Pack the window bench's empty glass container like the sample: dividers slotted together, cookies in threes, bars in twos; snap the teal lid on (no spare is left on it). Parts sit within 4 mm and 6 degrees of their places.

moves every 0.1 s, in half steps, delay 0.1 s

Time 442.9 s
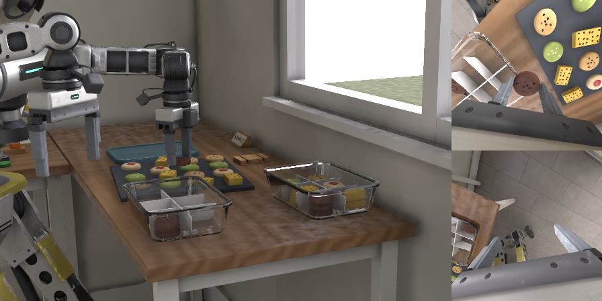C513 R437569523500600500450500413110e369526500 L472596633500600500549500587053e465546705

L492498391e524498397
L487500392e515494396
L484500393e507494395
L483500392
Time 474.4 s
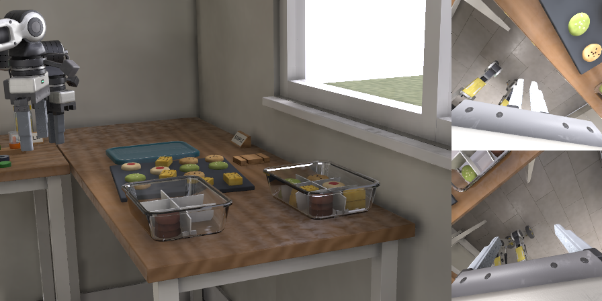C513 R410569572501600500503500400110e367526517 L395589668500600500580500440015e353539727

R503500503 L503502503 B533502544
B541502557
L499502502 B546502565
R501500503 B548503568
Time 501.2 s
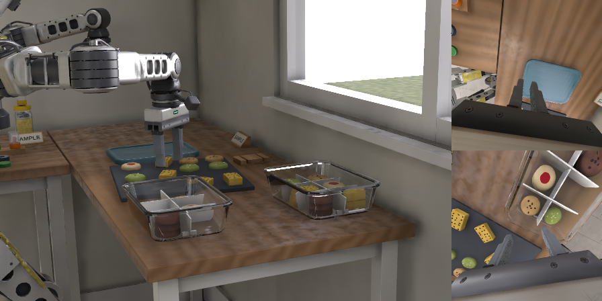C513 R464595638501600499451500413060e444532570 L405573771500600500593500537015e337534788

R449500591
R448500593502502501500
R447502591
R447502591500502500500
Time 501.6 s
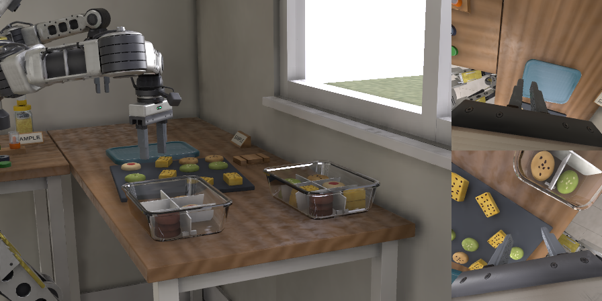C513 R453596658500600500450500413060e454528587 L405573771500600500593500537015e337534788

R449506591e533482601
R451516590502502501500e524488608
R456528579502502501500
R465538561
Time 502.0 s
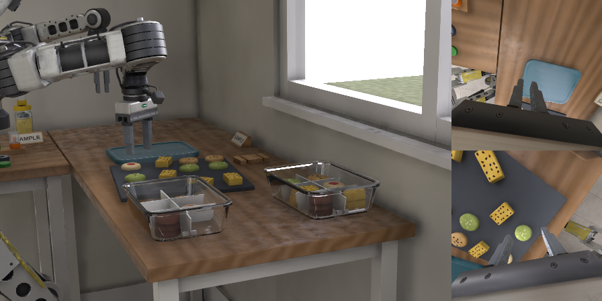C513 R442599677500600499449500414060e460526610 L405573771500600500593500537015e337534788

R481538538
R496530511
R503518497
hold
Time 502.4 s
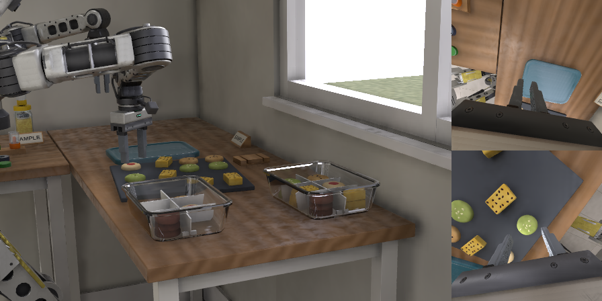C513 R439606682500600500449500414060e461529616 L405573771500600500593500537015e337534788

R503502499
hold
R500500500
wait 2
R500516500
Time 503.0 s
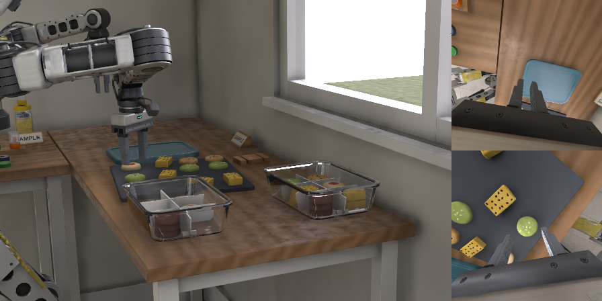C513 R440606681500600500449500414060e461529616 L405573771500600500593500537015e337534788

R501530498
R499536497
R498534499
R500532500
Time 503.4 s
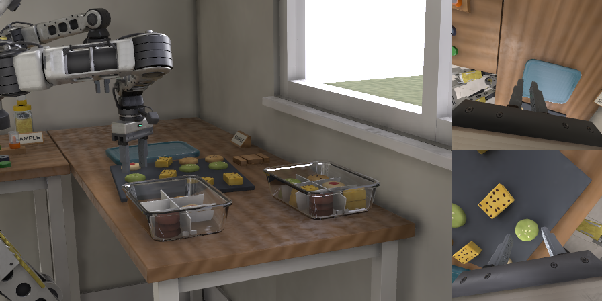C513 R440613681500600500449500414060e461533617 L405573771500600500593500537015e337534788

R500528500
R500516500
R500506500
hold
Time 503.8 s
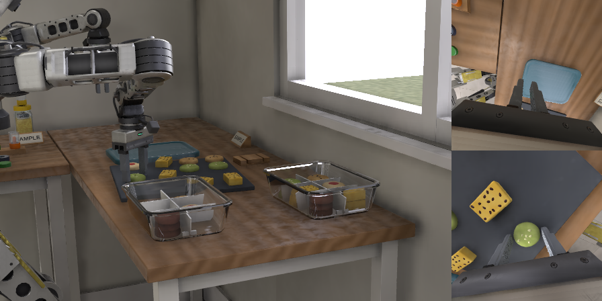C513 R440617681500600500449500414060e462535618 L405573771500600500593500537015e337534788

R500500500500500500497
R500500500500500500496
hold
R500500500500500500497
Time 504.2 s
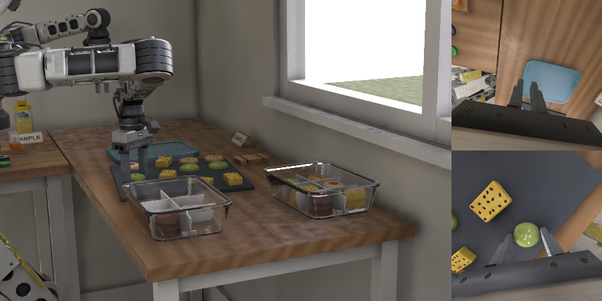C513 R440617681500600500449500414056e462535618 L405573771500600500593500537015e337534788

hold
R500498500500500500497
hold
hold
R500500500500500500496
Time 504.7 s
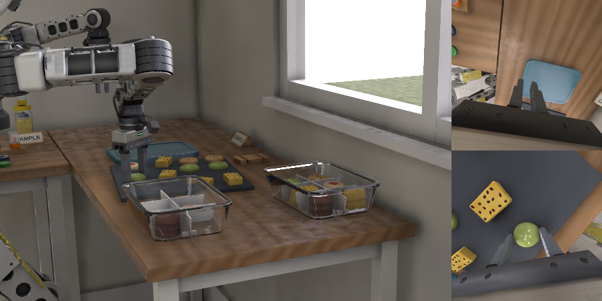C513 R440617681500600500449500414053e462535618 L405573771500600500593500537015e337534788

R500500500500500500509
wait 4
R500472500
R501442498
R503420488e494454478
R506414474e490448460
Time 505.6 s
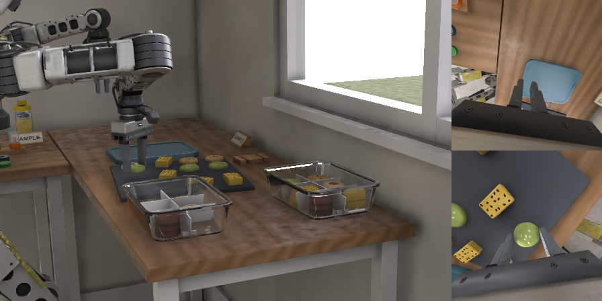C513 R440606680500600500449500414053e461529615 L405573771500600500593500537015e337534788

R512432447e488464428
R517460419
R522484401500498500500
R524498397
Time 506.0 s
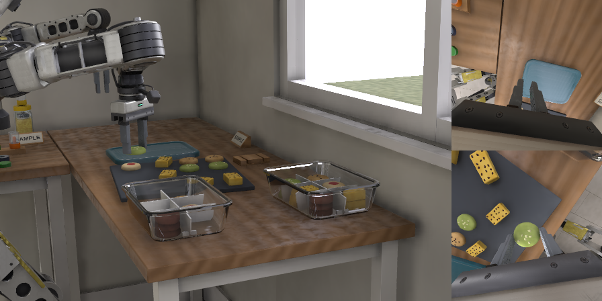C513 R443596665500600501449501414053e457526595 L405573771500600500593500537015e337534788

R524500397497498501500
R523500399497496501500
R523502399
R524502397498498499500
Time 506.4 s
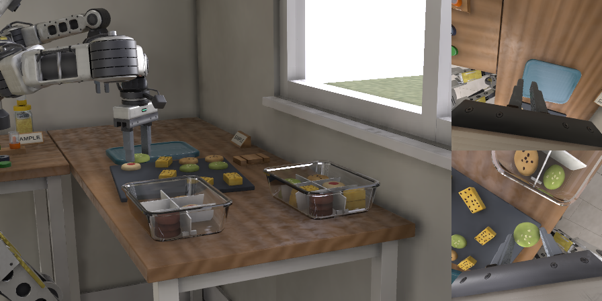C513 R448596643500600501451500413053e445532571 L405573771500600500593500537015e337534788

R524500397498498499500
R523502399
R519508413
R516512433
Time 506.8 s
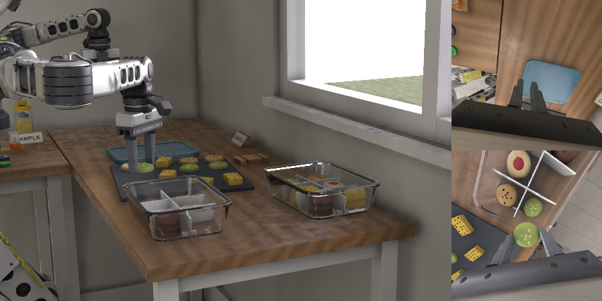C513 R453597622500600500452500412053e427540554 L405573771500600500593500537015e337534788

R514516460
R509518482
R504512495
hold
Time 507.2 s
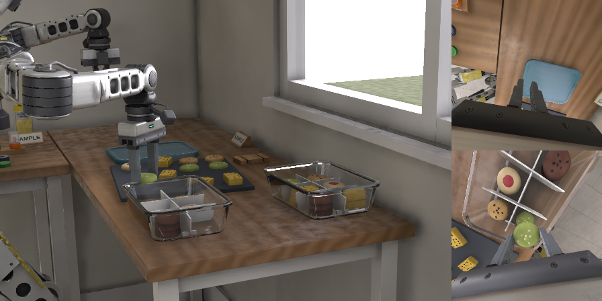C513 R455600616500600500452500412053e422542552 L405573771500600500593500537015e337534788

hold
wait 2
R504524501500496500500
R506548500500494500500
R506556500
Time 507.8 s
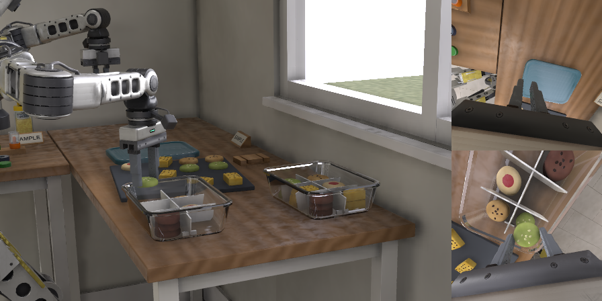C513 R455605616500600500454500411053e423542552 L405573771500600500593500537015e337534788

R504552500
R504542500
R502530501
R500516500
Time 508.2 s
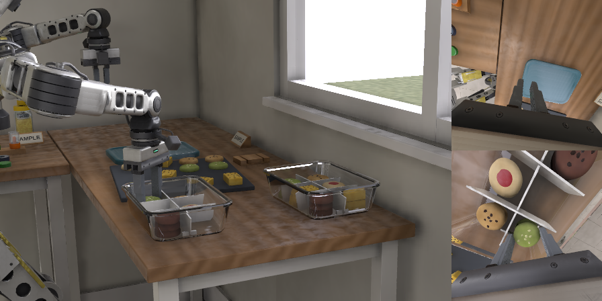C513 R456614616500600500454500411053e425542553 L405573771500600500593500537015e337534788

hold
hold
hold
R500500500502500501510
R500500500502500501503
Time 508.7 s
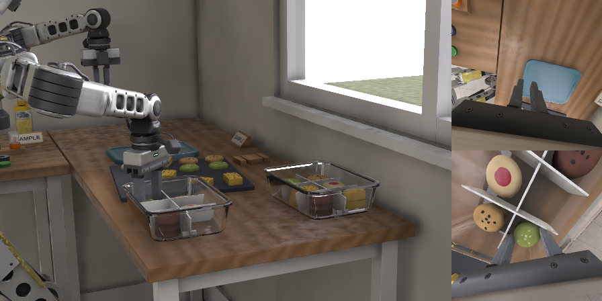C513 R456615616500600500454500411053e425542553 L405573771500600500593500537015e337534788

R500486500
R497460501
R497434507
R498416516
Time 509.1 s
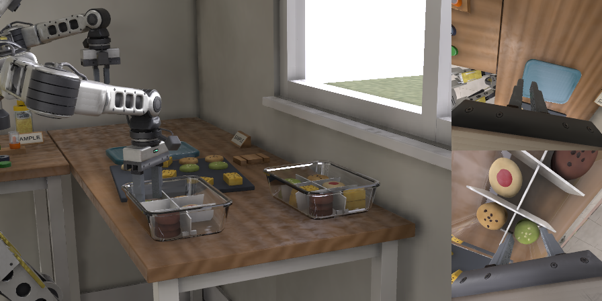C513 R456609616500600501454500411056e424542553 L405573771500600500593500537015e337534788

R502424539498500499505
R510452573500502500500
R517478597e590454570 Le501500498
R521492605500502500500e592450588
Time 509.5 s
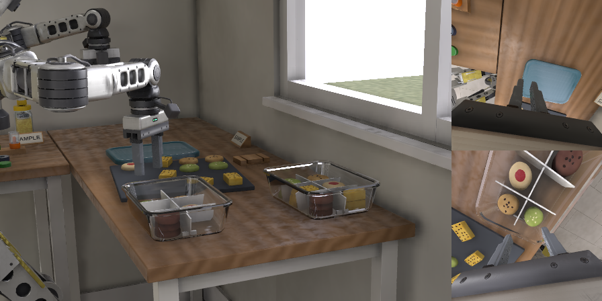C513 R457596628500600501454501411061e436536562 L405573771500600500593500537015e337534788

R523496606e582452597
R520502607500502500500
R522500608502504501500
R520500607
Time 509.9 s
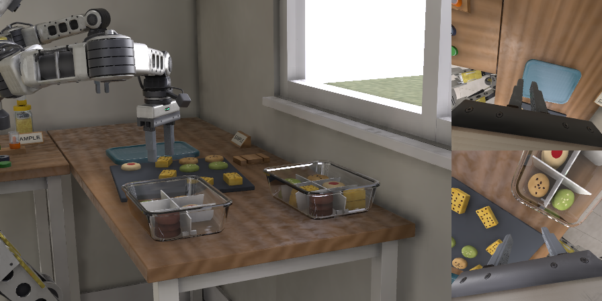C513 R462595651500600500452500412061e452527583 L405573771500600500593500537015e337534788

R521500605503502499500
R521500605501502498500
R521500605
R522502608502502501500
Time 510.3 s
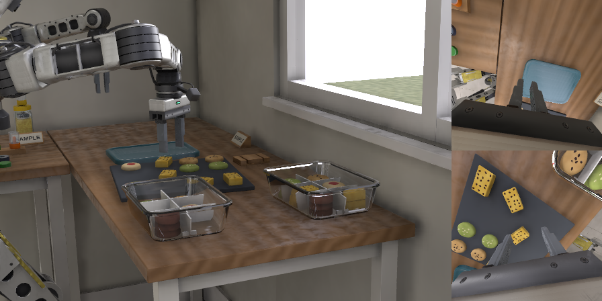C513 R466595674500600500450500413061e460526606 L405573771500600501593500537015e337534788

R521506605e507502606
R521514603501502498500
R520526592501502498500
R515540571
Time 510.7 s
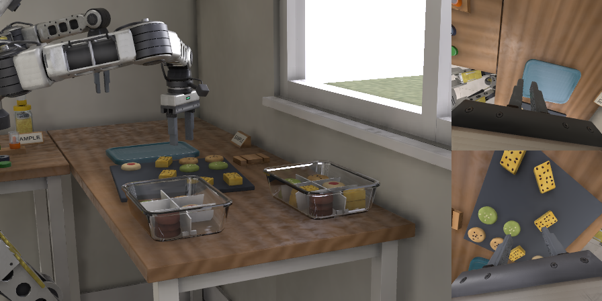C513 R471597697500600500449500414061e460528629 L405573771500600500593500537015e337534788

R513540542
R510532513
R507520498
hold
